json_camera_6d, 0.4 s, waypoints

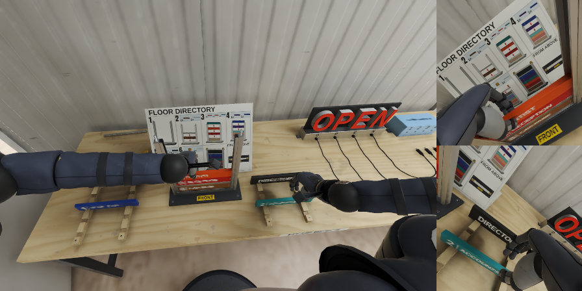R 284 172 657, 0 65 76, -9 -76 65, 24, tips 15 27 124, 24 66 125, 6 67 125, -10 40 66, -22 39 59. L -86 99 647, 7 65 76, 6 76 -65, 6, tips 14 -37 124, 21 -58 125, 7 -57 124, -9 -33 65, -21 -40 53. Base. Head -17 49. Camera 699, 0 -66 -76
{"right": {"position": [0.284, 0.172, 0.657], "rotation": [-0.996, 0.067, -0.060, -0.090, -0.755, 0.649], "gripper": 0.024, "thumb": [0.015, 0.027, 0.124], "index": [0.024, 0.066, 0.125], "middle": [0.006, 0.067, 0.125], "ring": [-0.010, 0.040, 0.066], "little": [-0.022, 0.039, 0.059]}, "left": {"position": [-0.086, 0.099, 0.647], "rotation": [0.996, -0.093, -0.014, 0.062, 0.756, -0.652], "gripper": 0.006, "thumb": [0.014, -0.037, 0.124], "index": [0.021, -0.058, 0.125], "middle": [0.007, -0.057, 0.124], "ring": [-0.009, -0.033, 0.065], "little": [-0.021, -0.040, 0.053]}, "base": [0.000, 0.000, 0.000], "head": [-0.296, 0.856]}

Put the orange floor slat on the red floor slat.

{"right": {"position": [0.284, 0.187, 0.675], "rotation": [-0.996, 0.067, -0.060, -0.090, -0.755, 0.649], "gripper": 0.025, "thumb": [0.015, 0.027, 0.124], "index": [0.024, 0.067, 0.125], "middle": [0.006, 0.067, 0.125], "ring": [-0.010, 0.039, 0.066], "little": [-0.021, 0.040, 0.059]}, "left": {"position": [-0.086, 0.100, 0.648], "rotation": [0.995, -0.094, -0.014, 0.062, 0.755, -0.653], "gripper": 0.000, "thumb": [0.015, -0.041, 0.123], "index": [0.021, -0.056, 0.124], "middle": [0.007, -0.055, 0.123], "ring": [-0.009, -0.034, 0.065], "little": [-0.021, -0.040, 0.053]}, "base": [0.000, 0.000, 0.000], "head": [-0.296, 0.856]}
